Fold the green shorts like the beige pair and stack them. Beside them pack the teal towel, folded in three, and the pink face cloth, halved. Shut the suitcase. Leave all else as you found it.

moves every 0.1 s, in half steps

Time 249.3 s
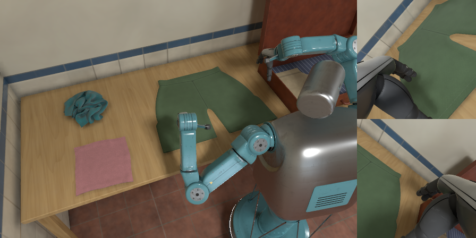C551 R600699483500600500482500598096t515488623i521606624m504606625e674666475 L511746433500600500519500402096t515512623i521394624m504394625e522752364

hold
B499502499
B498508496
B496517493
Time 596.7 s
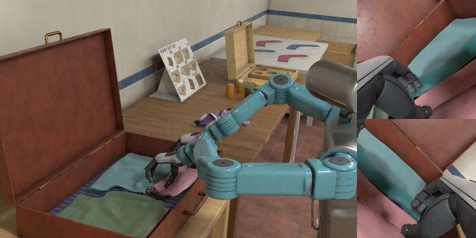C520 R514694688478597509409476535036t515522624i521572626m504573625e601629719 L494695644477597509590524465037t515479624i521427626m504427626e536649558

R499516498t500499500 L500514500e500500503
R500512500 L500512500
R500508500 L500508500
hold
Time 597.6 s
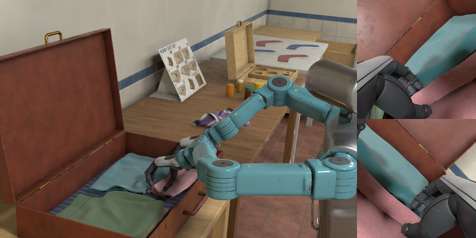C520 R514698688478597509409477535030t515524625i521568626m504570625e601631718 L493698645478597508591523465030t515476624i521432626m504431626e536649559

R494502502498500494500t500505500i500493500m500495500 L494502502499500496500t500496500i500506500m500506500
R494500502t500505500i500493500m500495500 L494500502499500496500t500496500i500506500m500506500
R494502502499500496500t500505500i500493500m500495500 L494500502499500496500t500496500i500506500m500506500
R493502501498500494500t500505500i500493500m500495500 L494500502497500497500t500495500i500507500m500506500
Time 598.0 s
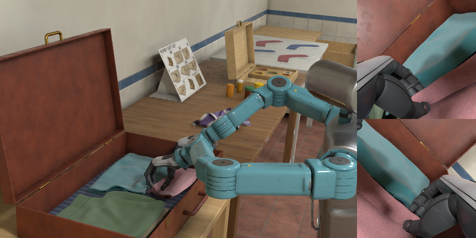C520 R513698688481598507409480536019t515529625i521561626m504565625e600631717 L492698645481598508591520464020t515472624i521438626m504437626e536649560

R493500501t500505500i500493500m500495500e496492493 L494500502498500494500t500495500i500507500m500506500
R494498502499500496500t500505500i500492499m500495500 L494500502498500494500t500495500i500507500m500506500
R494498502499500496500t500506500i500492499m500495500 L494498502499500496500t500495500i500507500m500506500
R494498502498500494500t500506500i500493499m500495500 L494498502499500496500t500495500i500507499m500506500
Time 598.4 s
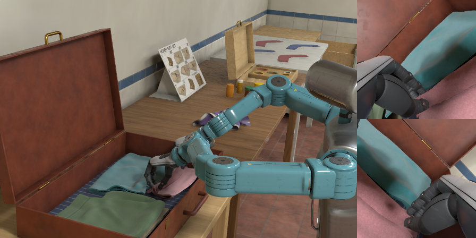C520 R511698689485599506408484536007t515534625i521553626m504559625e599630716 L491698646485599506592516464007t515467625i521445626m504445626e536648562

R494498502t500507499i500494498m500495500 L494500502499500496500t500494499i500507498m500506499
R494498502499500496500t500504499m500495500 L493500504497500497500t500492499m500507499
R494500502499500496500i500497499m500494499 L494498502497500497500t500490497i499506498m500504498
Rm500494499 L496498501t502477492i498514494m500508495
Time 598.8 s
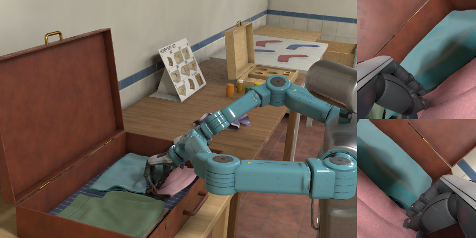C520 R510698689489599505408488536003t515533626i521550625m504552626e598630715 L490698646488599504592513464002t515466625i521449626m504449627e536648564

Rt500507498i500497499m500496499 Lt504466485i497523489m501512493
Rt501520494i499490496m500497498 Lt505463482i497524487m501513492
Rt503532487i497482491m500493495
Rt504541481i496476488m501490494 Li497523488m499513493
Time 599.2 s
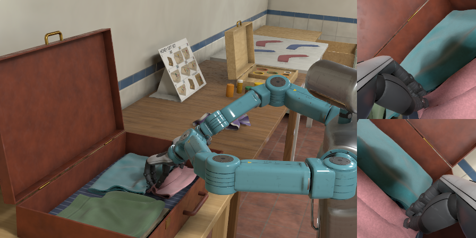C520 R510698689489599505408488536001t516534626i522550626m504550625e598630715 L490698646488599504592513464000t516464625i521451625m508449626e536648564

hold
hold
hold
hold
hold
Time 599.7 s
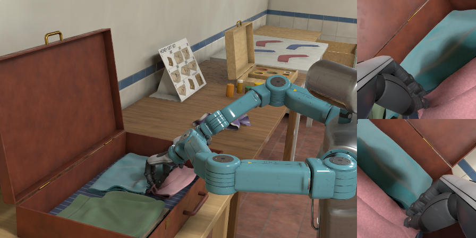C520 R510698689489599505408488536000t516535626i522550626m506549624e598630715 L490698646488599504592513464000t516465625i521451625m509450626e536648564

hold
hold
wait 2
R500494500499500498500 L502494499500500497500
R502488499 L503488497
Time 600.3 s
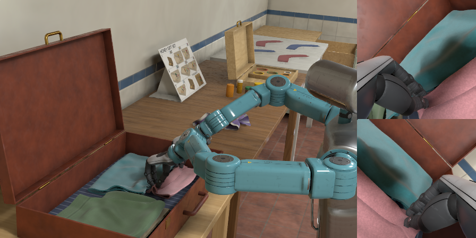C520 R510697689489599504407488536000t516535626i522550626m506549624e598630715 L490697646489599504593511464000t516465625i521451625m509450626e536647564

R503480500 L503480497
R504474499499500498500 L506474498499500498500
R506466498 L510468496
R509464495499500496500 L512462495497500497500
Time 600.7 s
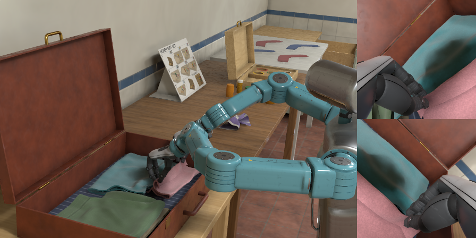C520 R511691689490599503407490536000t516535626i522550626m506549624e599627715 L492691645490599504593510464000t516465625i521452625m508450626e536645563

R512462495 L513462494
R513462494499500496500 L516462494500500497500e501474492
R515464492 L517464493499500496500
R516464494499500496500 L517464493
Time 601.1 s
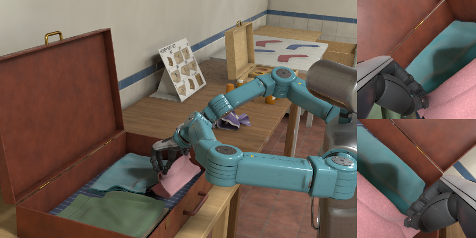C520 R514683687493600503407492536000t516535626i522550626m506549624e601622716 L495683644493600503593508464000t516466625i521452625m508450626e536640561

R516464494 L519466491499500496500
R516464494 L517464493499500496500
R516464494499500496500 L519462494
R516464494 L519464494497500497500
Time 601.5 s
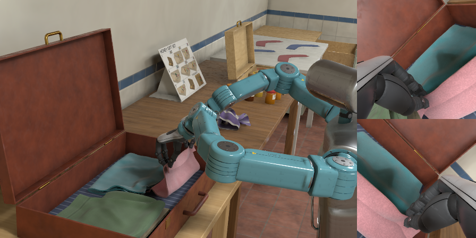C520 R518675686495600502407495536000t516535626i522550626m506549624e604618716 L499675642495600502593506464000t516465625i521452625m508450626e536636560

R514464495497500497500 L517462493
R514464495 L517464493499500496500
R516464494500498497500 L516464494
R515464492499498496500 L517464495497500497500
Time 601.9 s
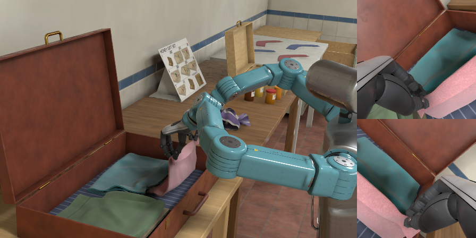C520 R521668685497600501407497536000t516535626i522550626m506549624e606614717 L503668641497600501593503464000t516466625i521452625m508450626e537632559

R515464492499500496500 L517464493e505474496
R516462494 L520464493499500498500
R519464494 L519464491500500497500
R517462493499500498500 L517462493
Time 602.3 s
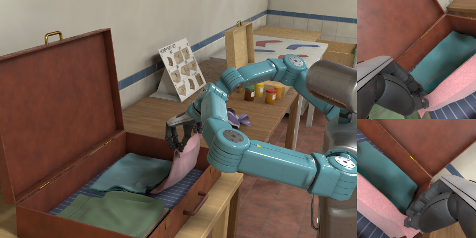C520 R524661684498600501407498536000t516535626i522550626m506549624e609610717 L507661639498600501593502464000t516465625i521452625m508450626e538628558

R517464493e514478498 L520462493499500498500
R519464494500500497500e513474494 L522464491499500498500
R522468494 L522468491
R523472490 L523472490499500498500
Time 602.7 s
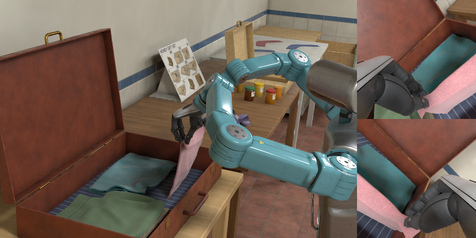C520 R529652682500600500407499536000t516535626i522550626m506549624e612605716 L512652637499600500593501464000t516465625i521452625m508450626e539624557

R528476489499500498500 L528476489
R532478488 L532478488
R532486488 L530486489
R528494489 L526494490
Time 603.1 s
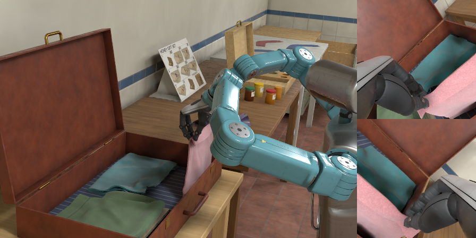C520 R536649679500600500407500536000t516535626i522550626m506549624e615603717 L518649635499600500593500463000t516465625i521452625m508450626e539621555

R520502493 L520500493
R513502494 L515502492
R507502496 L507502496
hold
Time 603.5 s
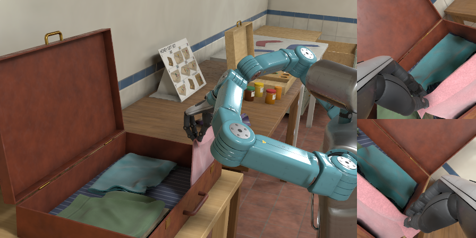C520 R538649678500600500407500536000t516535626i522550626m506549624e617602718 L521649634499600500593500464000t516465625i521452625m508450626e540621554

hold
hold
hold
hold
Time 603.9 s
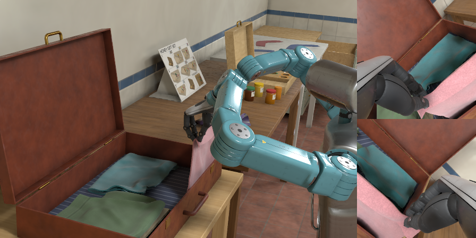C520 R538649678500600500407500536000t516535626i522550626m506549624e617602718 L521649634500600500593500463000t516465625i521452625m508450626e540621554

hold
R500504500 L500504500
R500510500 L500510500
R500514500 L500516500
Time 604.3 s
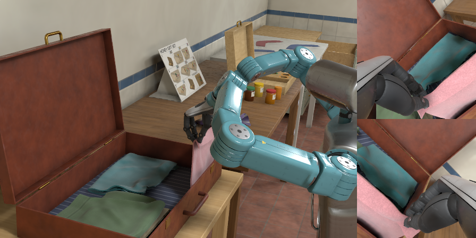C520 R538650678500600500407500536000t516535626i522550626m506549624e617603718 L521650634500600500593500463000t516465625i521452625m508450626e539622554

R498516501501500502500 L498518501e499504493
R488518505 L490518504501500502500
R480518507501500504500 L481518506503500503500
R478518509501500504500 L475518508501500504500
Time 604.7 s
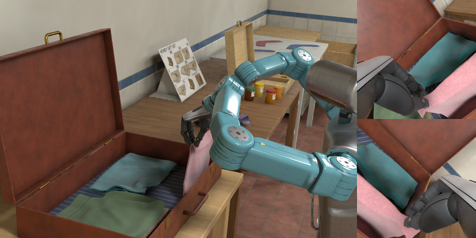C520 R536654679499600501407499536000t516535626i522550626m506549624e615604719 L519654635499600501593502463000t516465625i521452625m508450626e539623554

R478518509501500504500 L477516510501500504500
R478516509502500506500 L480516510502500506500
R478516509502500506500 L478518509
R477516507502500506500 L478518509501500504500
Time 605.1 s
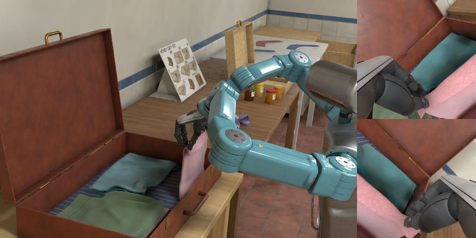C520 R531657681495600502407495536000t516535626i522550626m506549624e613607719 L514658636495600501593505464000t516465625i521452625m508450626e538626555

R478518509501500504500 L478518509502500506500
R481520509501500504500 L480520507502500506500
R480520507502500506500 L481520506502500506500
R481522506502500506500 L483520507502500506500
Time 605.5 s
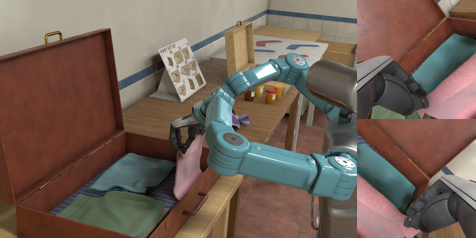C520 R526662683491600504407491536000t516535626i522550626m506549624e611609718 L509662638491600503593510464000t516465625i521452625m508450626e538629555

R483522507502500506500 L483522507502500506500
R483522507501500507500 L483522507502500506500
R483522507502500506500 L481522506502500506500
R483522507502500506500e493508498 L481522506502500506500
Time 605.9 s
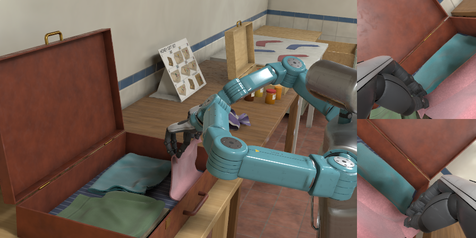C520 R522667685487599505408486536000t516535626i522551626m506549624e609612719 L505667640487599505592514464000t516465625i521452625m508450626e537632556

R481522506502500506500e492508497 L481522506504500505500
R481522506502500506500e492508497 L483520507502500506500
R483522507502500506500e489512496 L483522507502500506500
R483520507502500506500 L483522507502500506500
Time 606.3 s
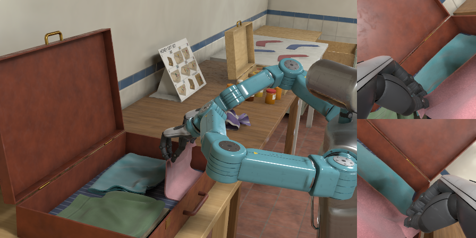C520 R518671686484598507408482536000t516535626i522551626m506549624e607614718 L501671641484598506592518464000t516465625i521452625m508450626e537634556

R483522507501500504500 L481522506502500506500
R483524507501500504500 L481522506502500506500
R483522507501500507500 L484524506502500506500
R483522505501500507500 L484522506502500506500e498508504
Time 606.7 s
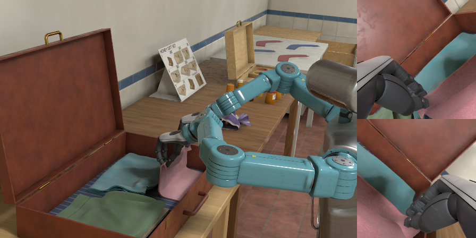C520 R514676688479598508409478536000t516535626i522551626m506549624e605618718 L497676643479597508591522464000t516465625i521452625m508450626e536638557

R483522505502500506500 L483522507502500506500
R484524506502500506500 L483522507502500506500
R484524506502500506500 L485524508502500506500
R485524508502500506500i496474487 L487526506502500506500
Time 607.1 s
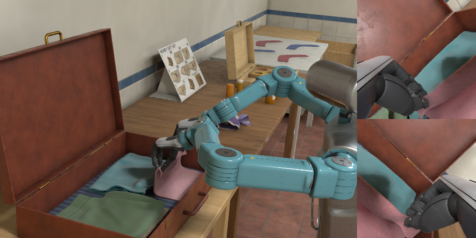C520 R510681689475596509410474535000t516535626i522551626m506549624e603622717 L493681645475596510590527465000t516465625i521452625m508450626e536640558

R487526506502500506500 L487526503
R490524504 L490524504501500504500
R491520502 L493518504
R494514502500500503500 L494516502
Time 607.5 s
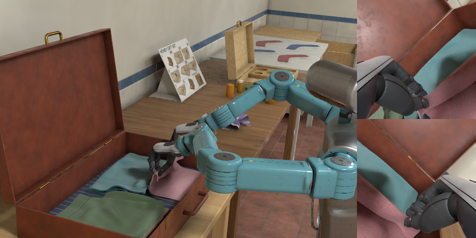C520 R508686690474596510411472535000t516535626i522550626m506549624e601625717 L491686645473596510589529465000t516465625i521452625m508450626e536644559

R496510501 L496510501501500502500
R498506501501500502500 L497506500
R500502500
hold
hold
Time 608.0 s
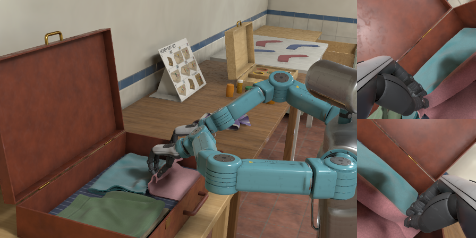C520 R508687690472595511411470535000t516535626i522550626m506548624e601626717 L490687646472595511589530465000t516465625i521452625m508450626e536645559

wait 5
R504500499499500498500 L504500499499500498500
R507500496499500496500 L507500499499500496500
R510502496499500496500 L510500496499500496500
R513502494498498494500 L513502494498500494500
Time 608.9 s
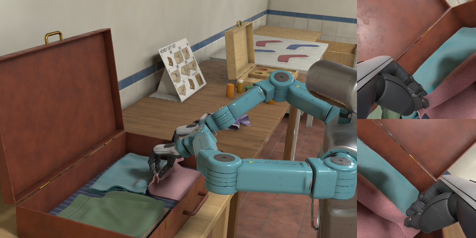C520 R509687689474596510410472535000t516535626i522551626m506548624e601626717 L492687645474596510589528465000t516465625i521452625m508450626e536644558

R517504493498500491500 L517504493496500493500
R520504493496500490500 L520504493496500490500e500490497
R522506491495500488500 L522506491495500488500
R520506493495500488500 L520506493495500488500
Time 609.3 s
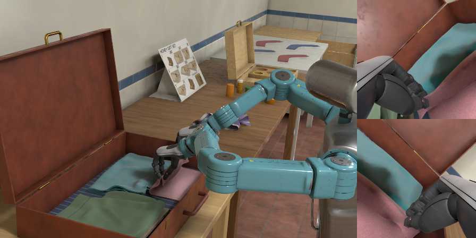C520 R513688688480598508409479535000t516535626i522551626m506548624e602625717 L495688644480598508591521464000t516465625i521452625m508450626e536643557

R520508493495500488500 L520508493495500488500
R520510493495500488500 L520510493495500488500
R519510494497500487500 L519510494495500486500
R517510493497500487500 L517512493495500486500
